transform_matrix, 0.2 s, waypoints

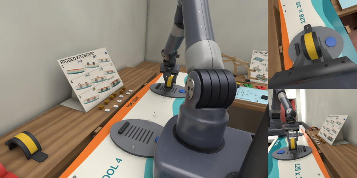R 273 -519 101, -1 -50 -87, -100 0 1, 53. Base. Camera 83 482 477, 37 -83 -42, -91 -42 3
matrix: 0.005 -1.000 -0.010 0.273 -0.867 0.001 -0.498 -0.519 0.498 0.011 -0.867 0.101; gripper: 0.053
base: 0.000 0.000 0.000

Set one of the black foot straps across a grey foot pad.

matrix: 0.004 -1.000 -0.010 0.270 -0.867 0.001 -0.498 -0.519 0.498 0.011 -0.867 0.098; gripper: 0.044
